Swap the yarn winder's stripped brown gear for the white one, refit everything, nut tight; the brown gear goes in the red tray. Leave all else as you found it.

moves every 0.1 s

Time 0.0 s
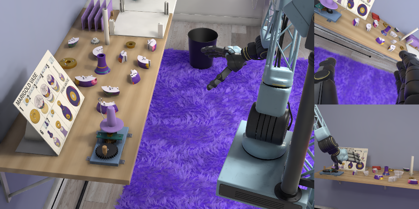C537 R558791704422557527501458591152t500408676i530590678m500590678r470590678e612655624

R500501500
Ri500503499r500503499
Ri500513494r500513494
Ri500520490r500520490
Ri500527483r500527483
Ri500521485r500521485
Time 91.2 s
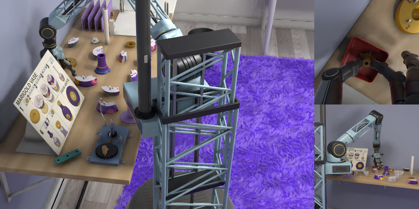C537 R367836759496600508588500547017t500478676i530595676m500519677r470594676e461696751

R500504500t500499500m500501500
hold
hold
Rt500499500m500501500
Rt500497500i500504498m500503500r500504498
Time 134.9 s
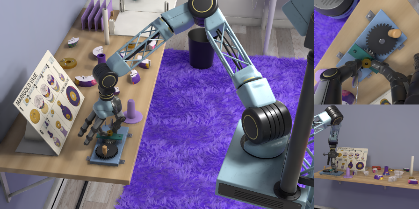C537 R446826638500600500410500457021t500477675i530616664m500521677r470617663e543704672

R500501500500545500500i500492506r500492506e496481483
R500500500500548500500i500492505r500492506
R500500500500548500500i500492505r500492505e496480481
R500501500500548500500i500492505r500493505
R500501500500548500500i500492505r500494503e495481480
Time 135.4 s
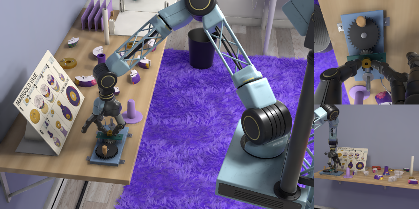C537 R446826638500600500408500539021t500476675i530604672m500520678r470606671e540695663

R501500500500544500500i500492504
R500501500500537500500t500509497i500497502m500487495r500501500e497486484
R500501500500524500500t500502499i500503499m500496499
R500501500500511500500t500499500i500505497m500501500
R500501500500501500500
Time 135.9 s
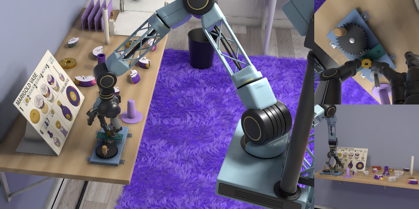C537 R446826638500600499434500576024t500475676i530602673m500522678r470606672e538689656

R501501500500492500500t500499500
R501501500500476500500t500499500m500501500e506507511
R500501500500460500500t500496500m500503500
R500501500500452500500t500496500m500504500e508517521
R500501500500450500500t500497500
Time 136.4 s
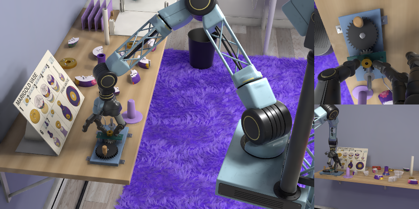C537 R446826637500600500404500529031t500471676i530604672m500526678r470606672e540694662

R500501500500451500500i500510494r500509494e508518521
R500501500500452500500i500514491r500513490
R500502500500454500500t500502500i500519486m500498500r500517486e506518518
R500502500500461500500t500505500m500495500r500512490
R500501500500471500500
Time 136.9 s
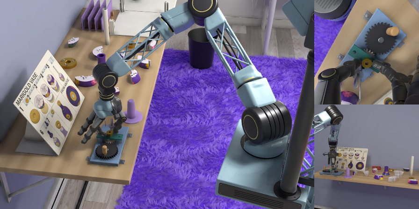C537 R446826638500600500411500454027t500473676i530623658m500524678r470620661e543703672

R499501499500485500500t500505500m500495500
Rt500505500m500495500
R500501500t500501500m500499500
R500501500500505500500t500505498i500497502m500493497r500499500
R500502500500521500500t500509496i500493506m500485494r500496504e500492494
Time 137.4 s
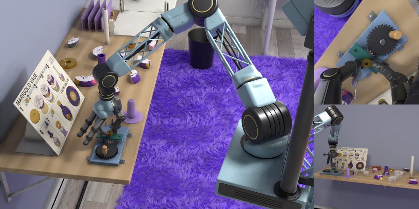C537 R446826637500600500413500450022t500476676i530623658m500521678r470621660e543704672

R500502500500538500500t500512495i500493506m500481492r500492506
R500501500500547500500i500492506m500482493r500492506e497481483
R500501500500548500500i500492506m500482493r500492506
R500501500500548500500i500492505r500492505e496480481
R501500500500549500500i500492505r500492505
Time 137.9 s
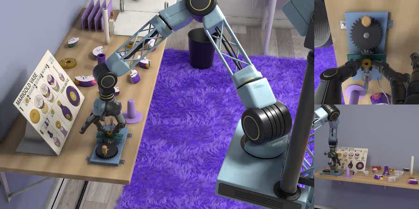C537 R446826637500600500404500529020t500477675i530610668m500521677r470608669e540696664

R501501500500547500500i500492505r500493504e496482481
R500500500500542500500i500492505r500492504
R500500500500532500500t500506498i500498501m500491497r500498501
R500501500500519500500t500500501i500505497m500499500r500504498
Rt500499500m500501500
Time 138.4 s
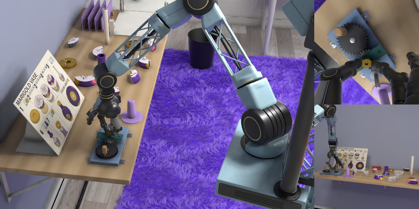C537 R446826637500600499435500576023t500476676i530607670m500522678r470605671e538690656

R500501500500498500500
R500501500500485500500t500499499i500501499m500500499e505504508
R500501500500468500500m500501500
R500501500500456500500t500496500m500503500e508515520
R500501500500451500500m500504500
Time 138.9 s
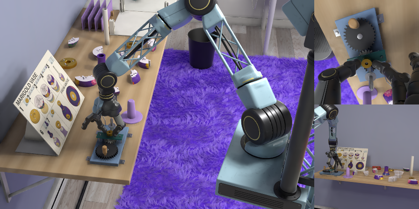C537 R446826637500600500408500539028t500473675i530609668m500525678r470607671e539693661

R500502500500451500500e509518522
R500501500500451500500i500505497r500506496
R500501500500452500500i500510494r500512492e507518519
R500501500500457500500t500502501i500515489m500497501r500517487
R500502500500465500500t500504501m500496501r500512490
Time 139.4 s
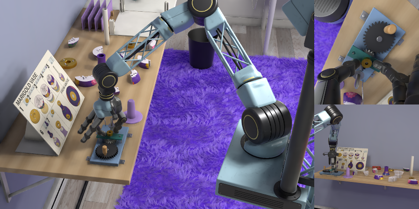C537 R446826638500600500406500465031t500472675i530620661m500526678r470618663e543703671

R500502500500477500500m500496500e504509508
R500501499500489500500t500505500m500494500
Rt500501499m500498499
Rt500505498i500501499m500492497r500498502
Rt500509496i500497502m500485494r500493506
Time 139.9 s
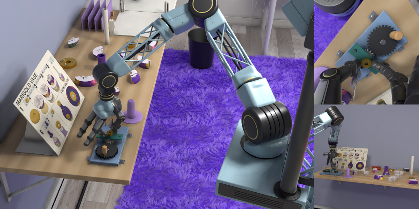C537 R446826637500600500416500446023t500475676i530622660m500522678r470623658e543706673

R500501500500504500500t500513496i500493506m500481493r500493506
R500500500500519500500t500512496i500492506r500492506
R500500500500537500500i500494504r500492506e497483486
R500500500500547500500i500495503r500492506
R501500500500548500500i500493505r500492505e496480482
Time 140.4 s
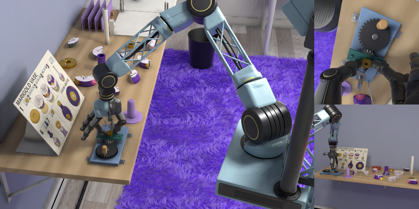C537 R446826638500600500400500494021t500476675i530610669m500521678r470611668e542700669

R501500500500548500500i500492505r500492505
R501500500500549500500i500494503r500492505e496480480
R500500500500547500500i500499500r500492505
R500500500500543500500i500497501e496483481
R500500500500533500500t500506498i500498501m500490497r500499500
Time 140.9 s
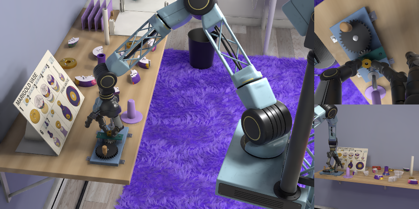C537 R446826638500600500422500563021t500477675i530603672m500521678r470600674e539692659

R500501500500520500500t500501500i500499501m500499500r500504498
Rt500499500i500501500m500501500r500505497
R500501500500499500500
R501501500500487500500t500499500m500501500
R500501500500470500500e506509514
